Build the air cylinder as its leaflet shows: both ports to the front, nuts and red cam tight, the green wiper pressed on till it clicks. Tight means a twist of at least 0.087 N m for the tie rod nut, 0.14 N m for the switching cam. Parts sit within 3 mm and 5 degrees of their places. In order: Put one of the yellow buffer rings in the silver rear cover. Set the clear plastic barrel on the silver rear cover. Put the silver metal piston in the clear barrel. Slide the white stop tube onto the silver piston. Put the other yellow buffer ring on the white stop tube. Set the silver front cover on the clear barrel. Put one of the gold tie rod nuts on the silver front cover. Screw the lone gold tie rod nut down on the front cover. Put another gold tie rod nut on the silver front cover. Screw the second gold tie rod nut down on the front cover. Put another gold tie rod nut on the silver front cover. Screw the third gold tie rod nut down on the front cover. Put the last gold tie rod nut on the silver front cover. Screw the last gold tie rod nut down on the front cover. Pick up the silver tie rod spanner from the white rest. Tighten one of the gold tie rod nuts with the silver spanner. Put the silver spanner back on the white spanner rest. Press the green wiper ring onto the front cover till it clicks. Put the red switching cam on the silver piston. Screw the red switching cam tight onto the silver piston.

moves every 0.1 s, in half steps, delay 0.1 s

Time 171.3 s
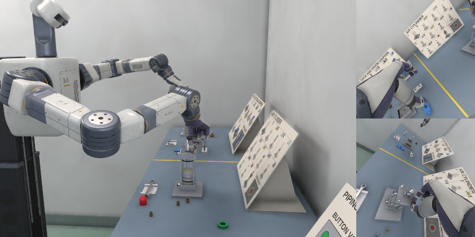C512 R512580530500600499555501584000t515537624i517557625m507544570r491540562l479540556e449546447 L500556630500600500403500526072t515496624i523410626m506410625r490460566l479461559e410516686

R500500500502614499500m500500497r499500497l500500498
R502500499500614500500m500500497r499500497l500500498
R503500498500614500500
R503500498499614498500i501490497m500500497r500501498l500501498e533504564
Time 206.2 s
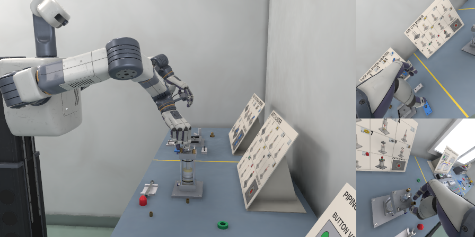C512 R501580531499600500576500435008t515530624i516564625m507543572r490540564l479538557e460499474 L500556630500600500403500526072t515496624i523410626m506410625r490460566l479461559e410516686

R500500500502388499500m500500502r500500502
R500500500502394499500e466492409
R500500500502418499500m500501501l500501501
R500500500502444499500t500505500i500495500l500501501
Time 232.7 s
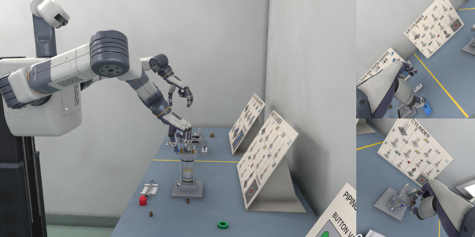C512 R501580531500600500600500497008t515530624i516563626m506544574r490540566l478539559e455496459 L500556630500600500403500526072t515496624i523410626m506410625r490460566l479461559e410516686

R501500502500484500500i500495500
R501500502500496500500t500501500
R500500500501506502500t501505498i501493498m500500499r500500499l501500499
R500500500501520502500t501506498m500500497r500500497l501500497
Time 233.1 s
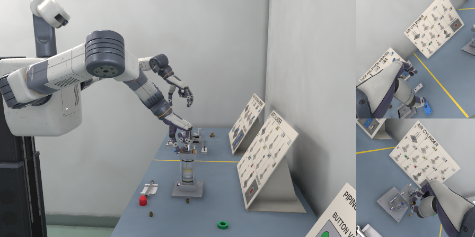C512 R501580531500600500599500512002t515535624i516558626m506544574r490540566l478539559e453496456 L500556630500600500403500526072t515496624i523410626m506410625r490460566l479461559e410516686

R501500502500534500500t501504499i501495498
R501500502500564500500m500500497r500500497l500500497e521498553
R501500502500592500500t501504499m500500497r500500497
R501500502500608500500t501506499i500495499m500500497l500501498e532506592
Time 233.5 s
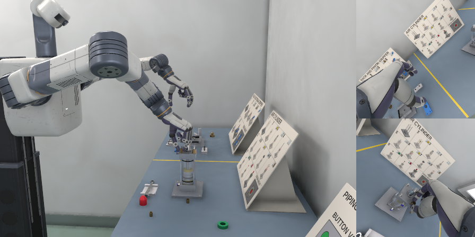C512 R501580531500600501598500482000t514535624i516557625m506544571r490540562l479539556e457496464 L500556630500600500403500526072t515496624i523410626m506410625r490460566l479461559e411516686

R501500502499612498500t502507498i501494498m500500497r500501498l500501498
R500500500497614499500t502508498i501492498m500500497r500501498l500501498e525520589
R500500500498614501500t502509497i501491497m500500497r500501497l500501498
R500500500498614501500t502510497i501490497m500500497l500501498
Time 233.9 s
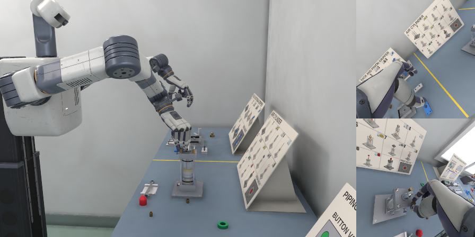C512 R501580531500600501561500421000t514536624i516557625m506544567r490541559l478541553e462500480 L500556630500600500403500526072t515496624i523410626m506410625r490460566l479461559e411516686

R500500500498614501500t503511497i502490496m500500497r499501498l500501498e513538559
R499500498500614500500
R498500501500608500500m500501498r500501499
R498500501498582501500
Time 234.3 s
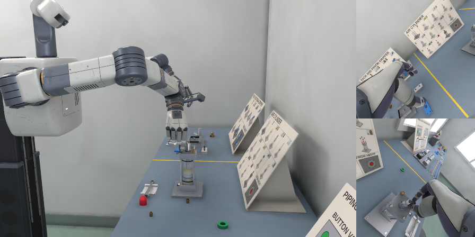C512 R501580531500600500500500400000t514536624i516557625m507544564r490542557l478542551e464506488 L500556630500600500403500526072t515496624i523410626m506410625r490460566l479461559e411516686

R497502502499556503500t502509497i501491497r500501499e495478539
R498500501500528500500t500503499i500496499m500499500e490454533
R500498500502508499500t499499500i500501500m500499501r500499500
R498500501500486500500t499497500i500502500e498496494
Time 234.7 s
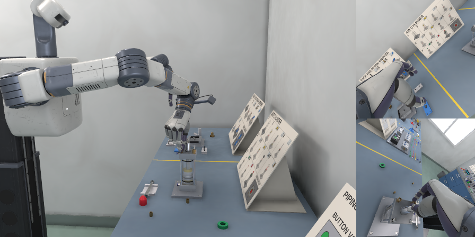C512 R501580531500600500458500409000t515536624i516558626m507545563r490543556l478542551e463504495 L500556630500600500403500526072t515496624i523410626m506410625r490460566l479461559e411516686

R497500499501470502500t500495500i500504500e504512481
R499500498500442500500t500495500i499505500m500500502r500499502l500499503e505518463
R501500497500414500500m500497504r500499506
R500500500500396500500m500499507l501498505
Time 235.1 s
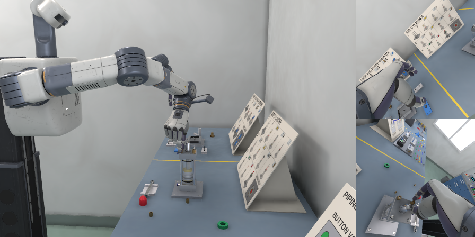C512 R500580531500600500483500401007t515531624i516563626m507544565r490541558l478541553e464506490 L500556630500600500403500526072t515496624i523410626m506410625r490460566l479461559e410516686

R500498500500390500500m500500505l500499503
R500500500500390500500m500500504r500500502l500500503
R502500499502388499500m500500502r500500502l500500502
R500500500502390499500m500500502r500500502
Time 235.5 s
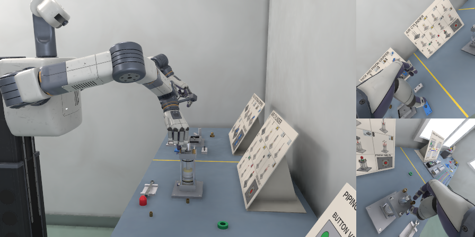C512 R501580531500600500544500410008t515530624i515564626m507543571r490540563l478540557e462501482 L500556630500600500403500526072t515496624i523410626m506410625r490460566l479461559e410516686

R500498500502388499500m500500502r500500502l501500501e474478414
R500500500500388500500m499500502r500500502l501500501
R500500500500390500500m499501502e466488409
R500500500500412500500l500499501
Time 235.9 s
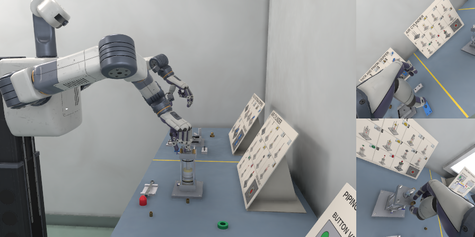C512 R501580531500600500593500463008t515530624i515564626m506543573r490540565l479540558e458498467 L500556630500600500404500526072t515496624i523410626m506410625r490460566l479461559e410516686

R502500499502438499500t500503500i500496500
R501500502502466499500t500504500i500494500
R503500501502482499500t500504500i500494500
R500500500501496502500t500504500i500495500
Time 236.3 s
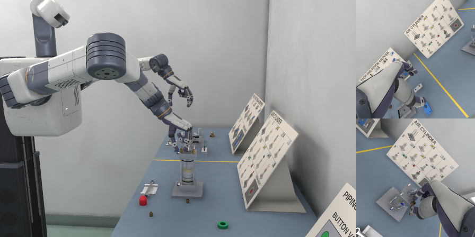C512 R501580531500600500600500509005t515533624i515561626m506544575r490540566l479539559e454497456 L500556630500600500403500526072t515496624i523410626m506410625r490460566l479461559e410516686

R500502500501504502500t501500500i500498499
R500500500500516500500t501504499i501494498m500500499r500500499l500500499
R501500502500528500500t500505498i501493497m500500497r500500497l501500497e509496525
R501500502500558500500
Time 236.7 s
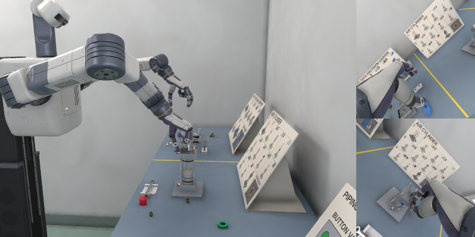C512 R501580531500600500600500506001t515535624i516557625m506544574r490540565l479539559e454498457 L500556630500600500403500526072t515496624i523410626m506410625r490460566l479461559e411516686

R501500502500586500500t501505498m500500497r500500497l501500497e529500572
R500500500500606500500t502507498i501494498m500500497r500500497
R500500500498614501500t502508498i501493498m500500497l500500498e530512593
R500500500498614501500t502509498i501492498m500500497r500500497l500500498
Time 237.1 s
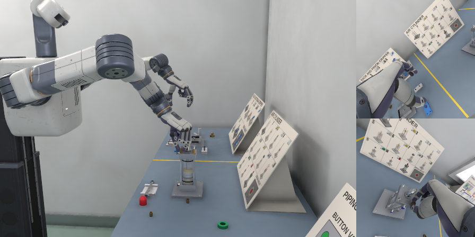C512 R501580531500600501587500452000t514535624i516556625m506544570r491540561l479539555e460499471 L500556630500600500403500526072t515496624i523410626m506410625r490460566l479461559e411516686

R500498500498614501500t502510497i501490497m500500497l500501498
R499500498498614501500i502489496m500500497r500501497l500501498e518532570
R499500498498612501500m500500497l500501498
R497500499498612501500m500500497e510530558
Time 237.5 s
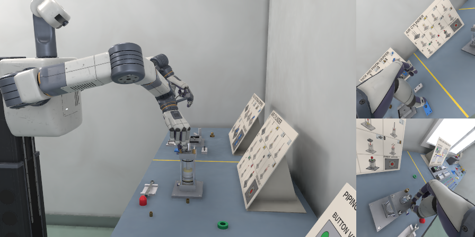C512 R501580531500600501540501408000t515536624i516556625m506544567r491540559l479540553e463503482 L500556630500600500403500526072t515496624i523410626m506410625r490460566l479461559e411516686

R496500501498610501500i501491497m500500497r499501499l500501499e506522556
R494500502500590500500
R495500503500562500500e497488535
R495500503500532500500m500501499r500501499l500501499e495478525
